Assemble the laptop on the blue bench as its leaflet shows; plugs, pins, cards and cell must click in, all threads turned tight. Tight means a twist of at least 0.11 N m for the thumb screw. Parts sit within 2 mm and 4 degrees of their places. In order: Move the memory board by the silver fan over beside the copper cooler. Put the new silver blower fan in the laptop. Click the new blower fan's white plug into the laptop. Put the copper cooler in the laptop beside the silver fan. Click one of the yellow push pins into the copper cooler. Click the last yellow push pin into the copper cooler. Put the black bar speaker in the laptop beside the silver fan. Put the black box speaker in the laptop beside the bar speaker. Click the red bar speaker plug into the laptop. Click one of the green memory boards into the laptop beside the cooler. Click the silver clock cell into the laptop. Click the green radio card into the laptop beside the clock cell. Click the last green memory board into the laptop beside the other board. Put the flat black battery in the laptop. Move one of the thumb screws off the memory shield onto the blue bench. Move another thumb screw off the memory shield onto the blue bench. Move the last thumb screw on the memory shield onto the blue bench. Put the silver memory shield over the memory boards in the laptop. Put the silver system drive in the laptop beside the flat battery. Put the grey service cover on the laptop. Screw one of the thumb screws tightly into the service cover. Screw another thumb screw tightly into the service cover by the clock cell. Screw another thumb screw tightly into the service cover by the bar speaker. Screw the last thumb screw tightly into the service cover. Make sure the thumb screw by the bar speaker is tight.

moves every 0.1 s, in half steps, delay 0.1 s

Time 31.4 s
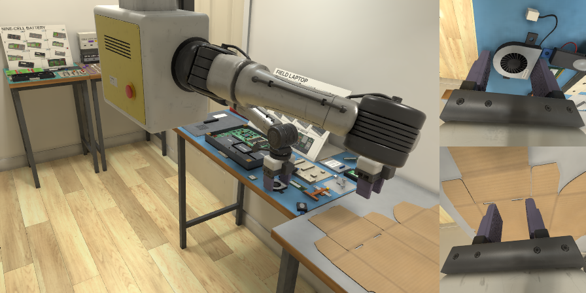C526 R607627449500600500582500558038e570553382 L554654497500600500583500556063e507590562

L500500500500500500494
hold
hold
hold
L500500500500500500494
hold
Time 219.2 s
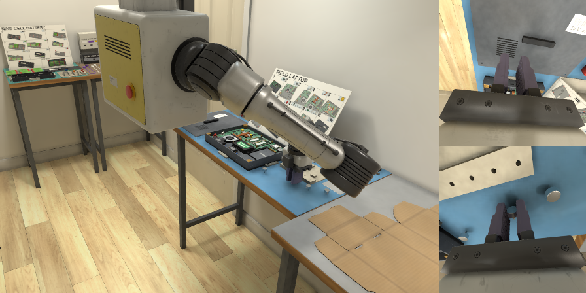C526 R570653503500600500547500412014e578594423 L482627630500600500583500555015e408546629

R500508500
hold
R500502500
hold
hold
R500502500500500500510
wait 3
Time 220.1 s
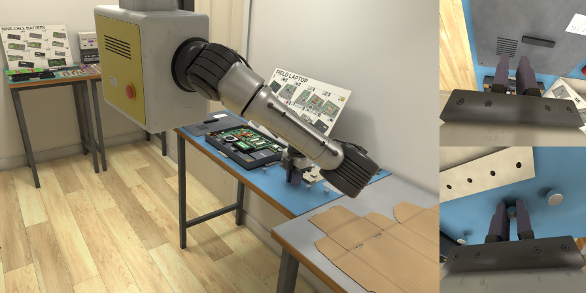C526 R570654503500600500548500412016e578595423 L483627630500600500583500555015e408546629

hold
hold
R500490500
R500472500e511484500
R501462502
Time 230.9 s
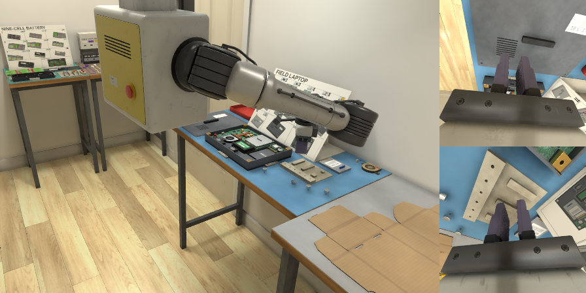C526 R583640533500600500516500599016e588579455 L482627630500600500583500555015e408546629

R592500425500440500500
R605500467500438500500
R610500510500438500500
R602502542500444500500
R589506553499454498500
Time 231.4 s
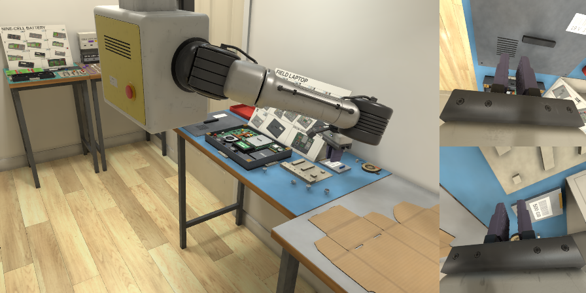C526 R610640523499600500463499593016e591573444 L483627629500600500583500555015e408546629

R559522540499470498500
R527534522499484498500
R507530508
hold
hold
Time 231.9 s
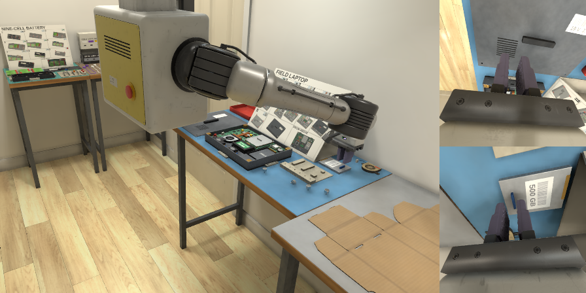C526 R620645530500600500445500584016e589575458 L482627630500600500583500555015e408546629

hold
R501514502
R499526503
R498526501
R500518500
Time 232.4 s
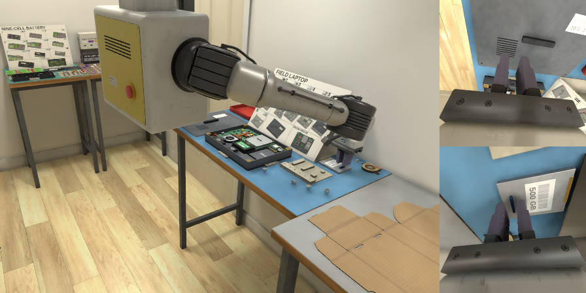C526 R620649530500600500446500584016e588577459 L482627630500600500583500555015e408546629

R500516500
R500514500
R500512500
R500510500
R500506500
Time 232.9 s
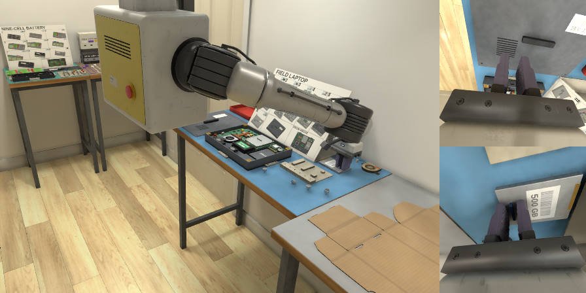C526 R620653530500600500446500584016e587579460 L482627630500600500583500555015e408546629

hold
R500502500500500500484
hold
hold
hold
hold
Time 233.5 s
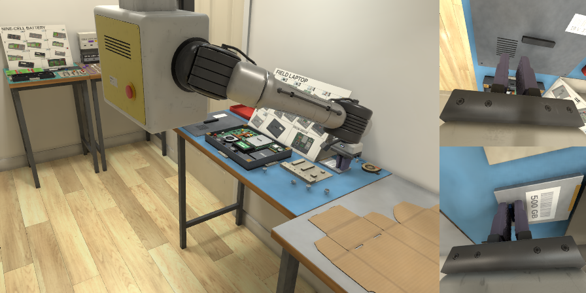C526 R620653530500600500445500584005e587579461 L482627630500600500583500555015e408546629

hold
hold
hold
R500476500
R497448499e513470483
R489414493500506500500e519454465
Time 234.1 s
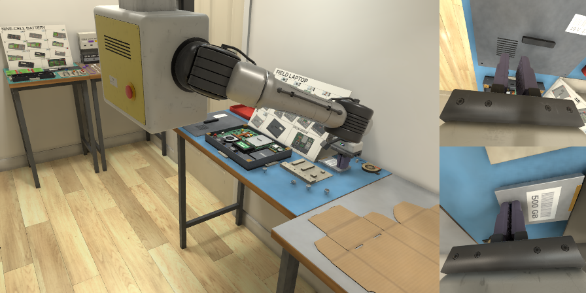C526 R620650530500600500446500584003e587579460 L482627630500600500583500555015e408546629

R474404480501516502500e522450448
R443424461501536502500e517464428
R413456446500552500500e508480416
R390482452500564500500e501498432
R382494472501568502500e496508455
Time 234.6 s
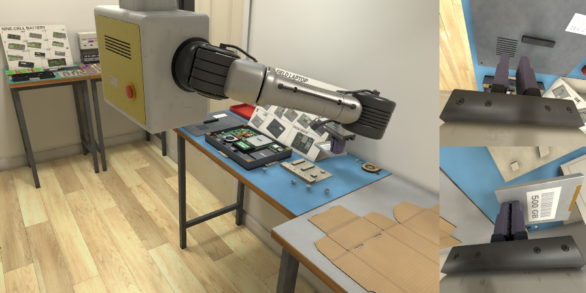C526 R606632521501600500472500596003e592569445 L483627629500600500583500555015e408546629

R381500504501568502500e495518493
R382500532499568503500e496522529
R382502551499566503500
R387500557501564502500
R387500559501562502500
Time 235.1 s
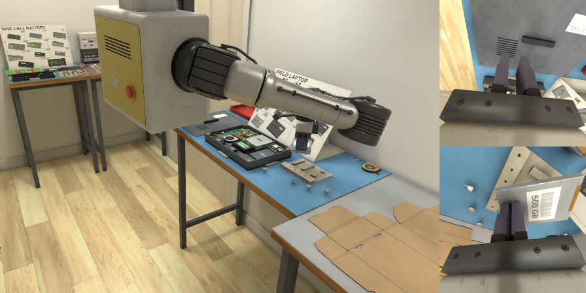C526 R575632526500600500533500594003e590573445 L482627630500600500583500555015e408546629

R389500557500562500500
R392504555500562500500
R401514550500556500500
R423532540502544499500
R448550527502530499500
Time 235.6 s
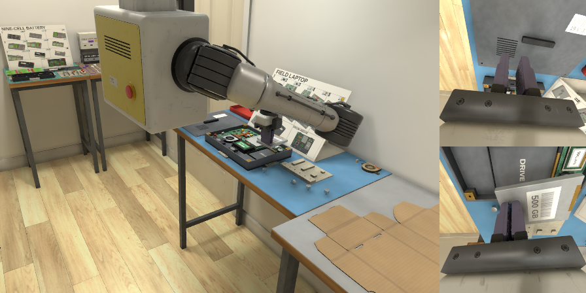C526 R547634541500600499577500564003e584584466 L482627630500600500583500555015e408546629

R474558511501516502500
R491552503
R498530501500502500500
hold
hold
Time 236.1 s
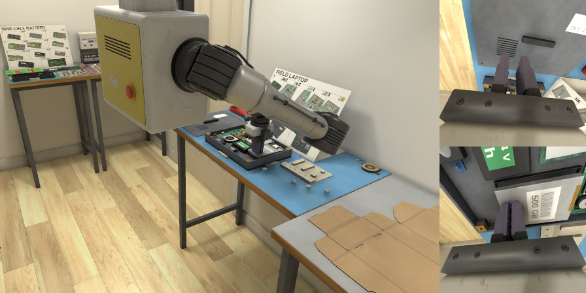C526 R542646543500600500583500555003e578593470 L482627629500600500583500555015e408546629

hold
R502504499
R503510501
R501512502
R500510500
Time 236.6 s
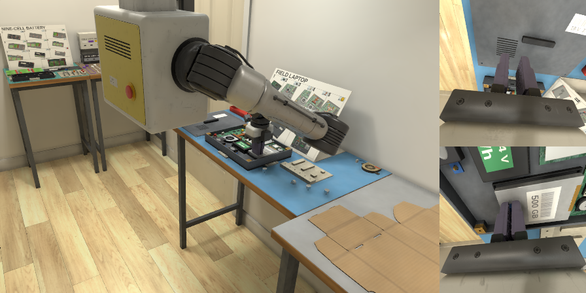C526 R542647543500600500583500555003e578593470 L482627630500600500583500555015e408546629

R500510500
R500510500
hold
hold
R500504500500500500510
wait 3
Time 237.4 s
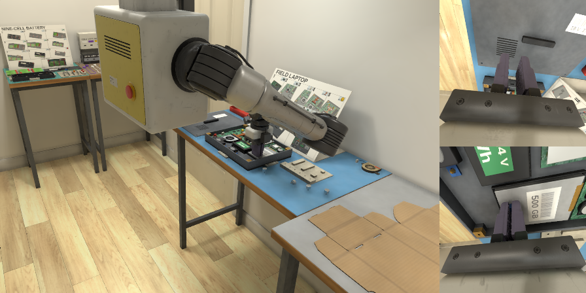C526 R542648543500600500583500555003e577594470 L483627630500600500583500555015e408546629

hold
hold
R505492502
R503476501
R500462500e512478504
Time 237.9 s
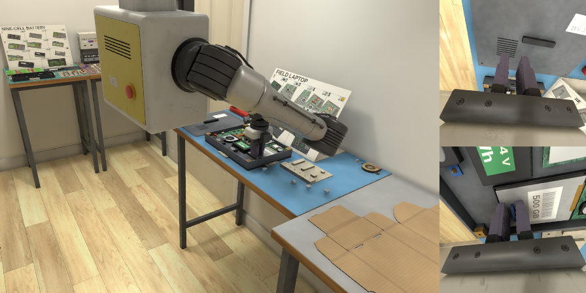C526 R542648543500600500583500555013e578594470 L482627630500600500583500555015e408546629

R500460500
R503470501
hold
hold
hold
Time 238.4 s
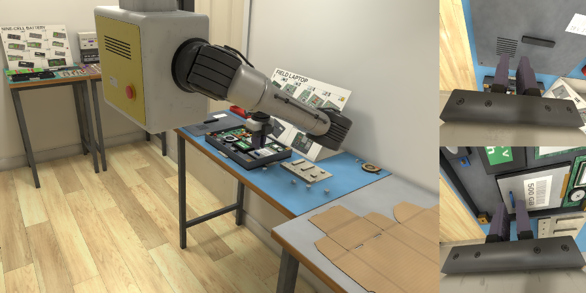C526 R542640544500600500583500555013e580590471 L483627630500600500583500555015e408546629

hold
R517500477500500500514 L505506502500482500509
R536500451 L513510506500462500500
R559500426 L520516508500444500500
R570500411 L522518509500432500500
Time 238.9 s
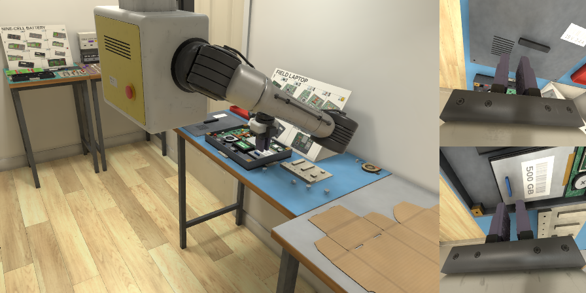C526 R547640537500600500583500555013e582589465 L484628631500600500572500569017e410547629

R576500403 L523520511500426500500
R575500401 L523520511500424500500e529506504
R578500402 L524520513500424500500e531506504
R576500403 L524518513500424500500e531504504
R573502408 L526520512500424500500
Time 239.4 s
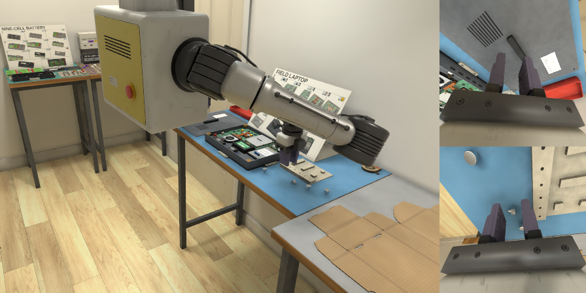C526 R568640511500600500583500555027e587582436 L490634634500600500511500599024e417549630

R564504418e492464413 L524520513500424500500
R543518442 L523528511500426500500
R523532470 L519536510500436500500
R509526488 L512542509500458500500
L504542505500480500500
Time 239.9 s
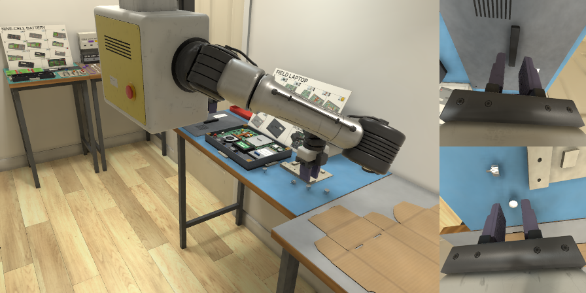C526 R580645496500600500583500555027e585576417 L496641637500600500450500587024e426553631

L503528501500492500500
L502510499
hold
hold
hold
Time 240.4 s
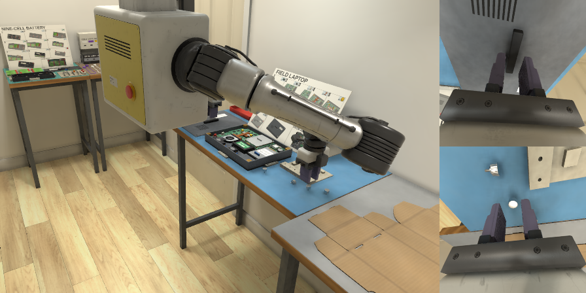C526 R580645495500600500583500555027e585577417 L497646637500600500445500583024e428556631

hold
L500514500
L501526502
L500526500
L500518500
L499514503
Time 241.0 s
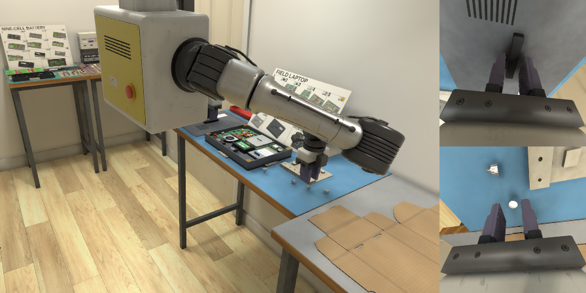C526 R580645495500600500583500555027e585577417 L497650637500600500445500584024e429558630

L501512502
L500512500
L499512498
L500508500
hold
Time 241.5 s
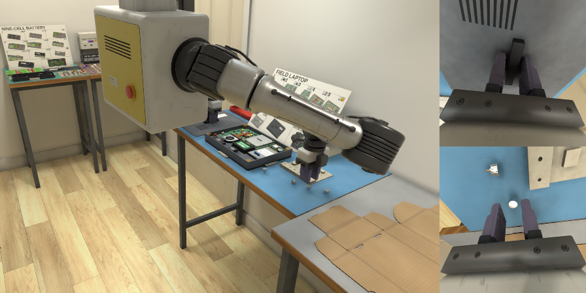C526 R580645495500600500583500555027e585577417 L497654637500600500445500584024e430560630

L500502500500500500476
hold
hold
R500500500
hold
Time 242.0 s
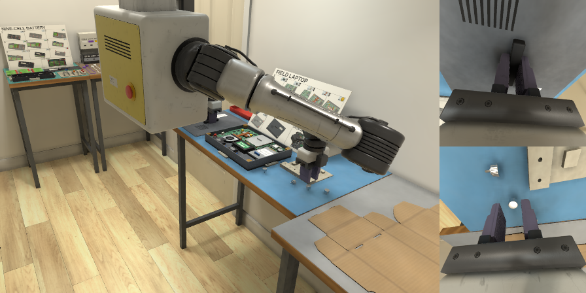C526 R580645495500600500583500555027e585577417 L497654637500600500445500583013e431560630

hold
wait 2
L489478493
L479452484500504500500
L483426464502516499500e459456504
L495416438500532500500e473452503
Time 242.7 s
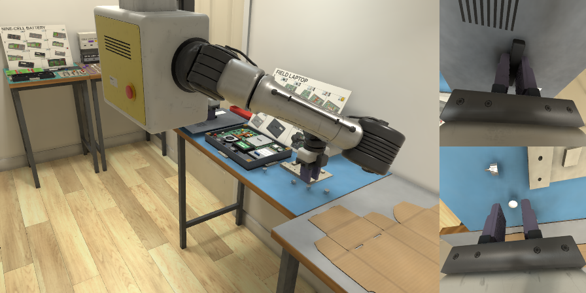C526 R580645495500600500583500555027e585577417 L494647634500600500447500585013e427558630

L528438413500552500500
L557472397498568501500
L575492390498574501500
L578496391500574500500e605498492
L577498394500574500500
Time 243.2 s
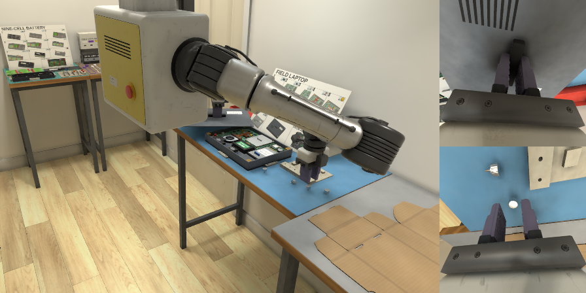C526 R580645495500600500583500555027e585577417 L505637610500600500499500600013e434552631

L575498395500576500500
L575498395500574500500
L575498395499572498500e613504460
L572498400499570498500e605500456
L566500411500564500500e594504454
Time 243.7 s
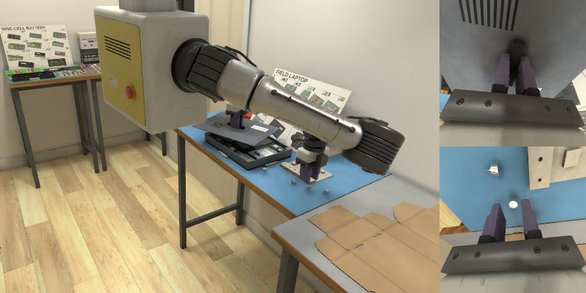C526 R580645495500600500583500555027e585577417 L525637582500600500564500577013e463553624

L547514434500544500500e569518461
L527524463499524498500e538516476
L510520486499510498500
hold
L499498503500500500500
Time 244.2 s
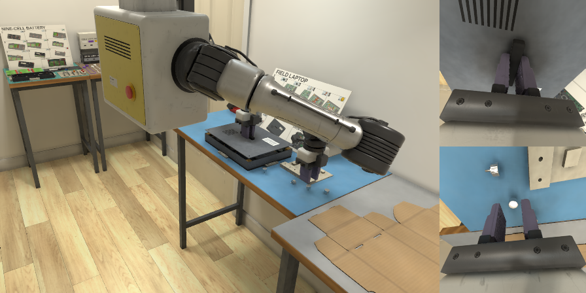C526 R580645495500600500583500555027e585577417 L534641569501600500583499555013e479556616

hold
hold
L500504500
L501510502
L501514502
L500512500
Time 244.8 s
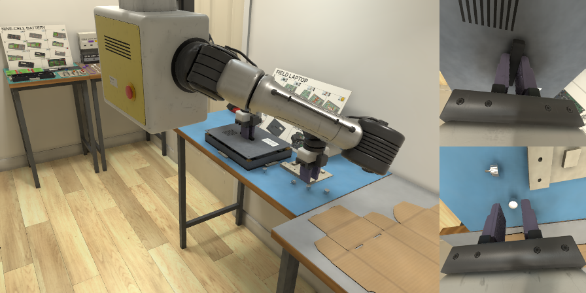C526 R580645495500600500583500555027e585577417 L534642569501600500583500555013e479556615

L500510500
L500510500
hold
L500502500
hold
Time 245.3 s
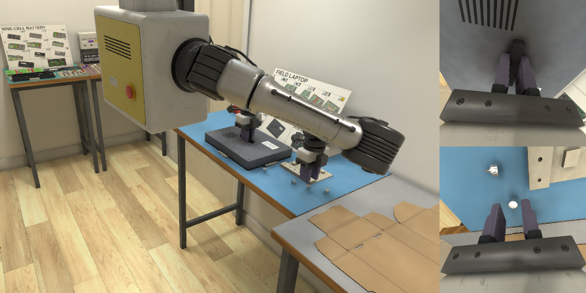C526 R580645495500600500583500555027e585577417 L534645570500600500583500555013e480558615

hold
L500504500500500500510
L500504500500500500507
hold
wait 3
L500494500
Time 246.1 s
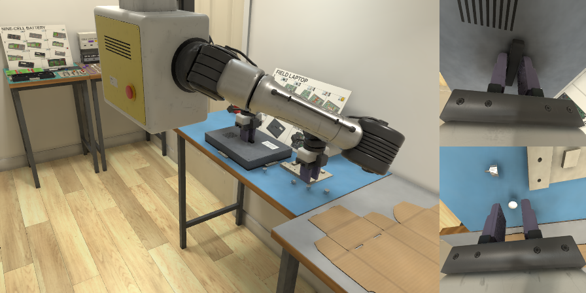C526 R580645496500600500583500555027e585577417 L534645570500600500583500555020e480558615

L500476500
L500462500
L500460500
L500470500
hold
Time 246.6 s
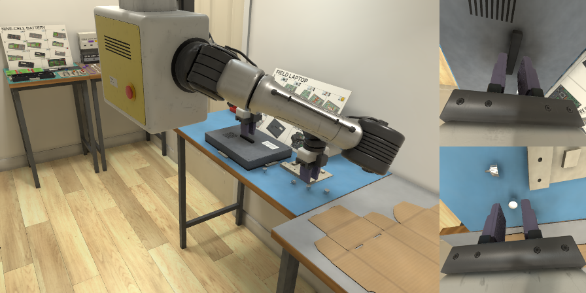C526 R580645496500600500583500555027e585577417 L534638570500600500583500555020e479555616

hold
hold
L496478506
L489460517
L470464547e456468526
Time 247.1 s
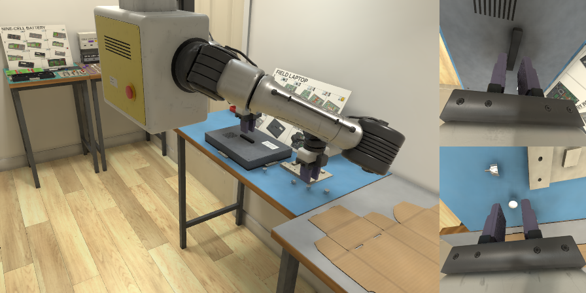C526 R580645495500600500583500555027e585577417 L534634570500600500584500555020e478553617

L452480574e431474538
R498502501 L441490591e413482542
L436494595e404490541
L436494595e401486533
L436496595e405490525
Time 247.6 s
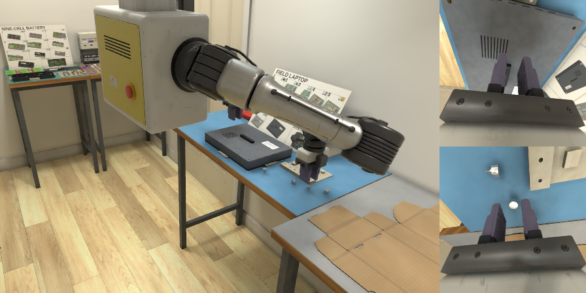C526 R580645495500600500583500555027e585577417 L520629591500600500583500555020e459547626

L437496597e409488520
L436496595
L437494597
L438496594
L441494589
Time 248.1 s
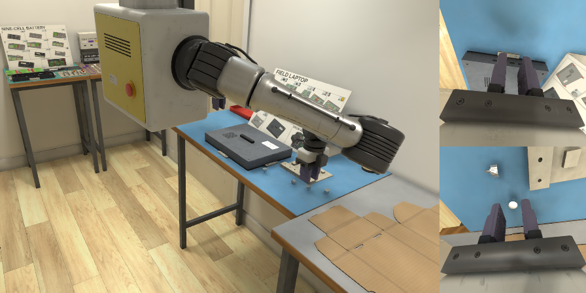C526 R580645495500600500583500555027e585576417 L503628617500600500583500555020e434544631

L447496583
L457496569
L467496550
L482498526
L494500508
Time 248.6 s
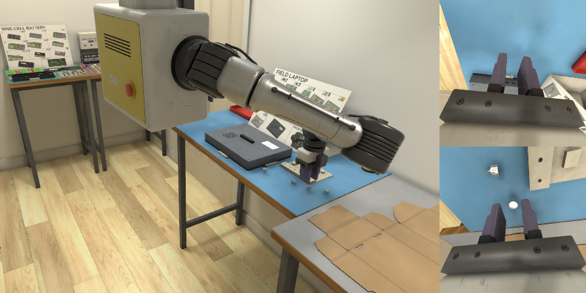C526 R580645495500600500583500555027e585576417 L491627635500600500583500555020e418545631

hold
hold
R503514497
R506526492
R504530492
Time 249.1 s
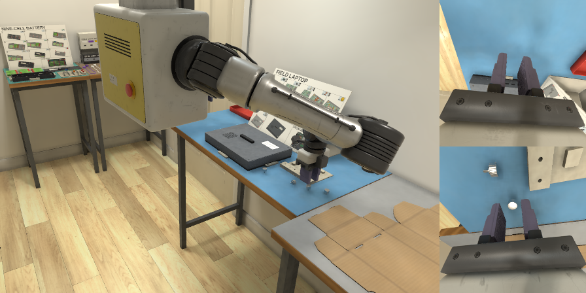C526 R580647495500600500583500555027e585576417 L491627635500600500583500555020e417545630

R501524497
R500520500
R500516500
hold
R500502500
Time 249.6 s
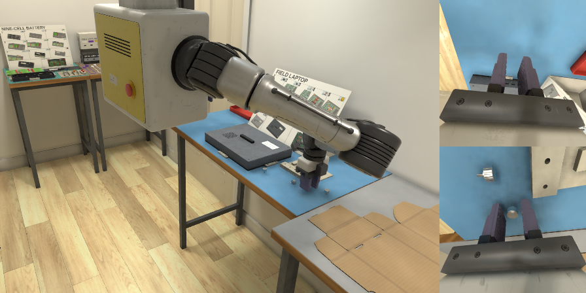C526 R580653494500600500583500555027e584579417 L491627635500600500583500555020e417545630

R501500502500500500473
hold
hold
hold
hold
hold
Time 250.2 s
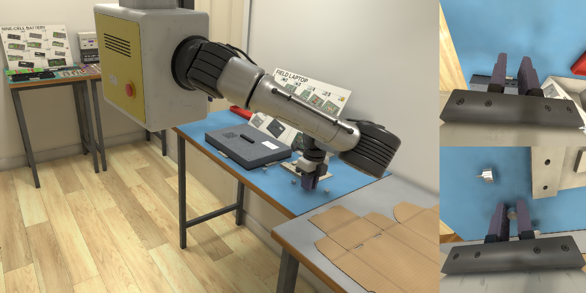C526 R580653494500600500583500555015e584579418 L491627635500600500583500555020e417545630

hold
hold
R494480502500496500500
R484460510500488500500
R460458529502468499500
R434470547500448500500
